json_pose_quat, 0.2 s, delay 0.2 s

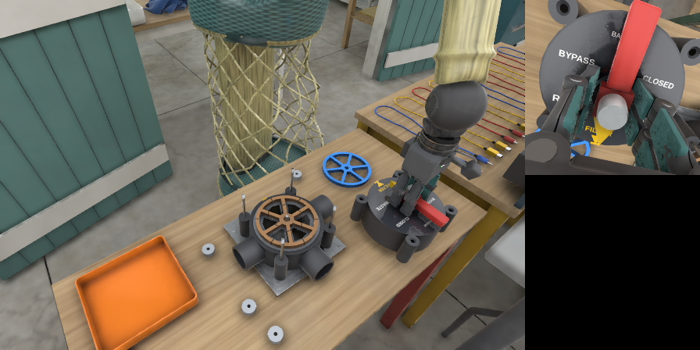R 707 -427 121, 0 -1 -100, -25 -97 1, 39. Camera 749 -975 645, -45 55 -71, 77 63 0
{"arm": {"position": [0.707, -0.427, 0.121], "rotation": [0.004, 0.992, -0.128, 0.000], "gripper": 0.039}}

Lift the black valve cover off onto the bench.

{"arm": {"position": [0.708, -0.426, 0.088], "rotation": [0.003, 0.992, -0.128, 0.002], "gripper": 0.028}}
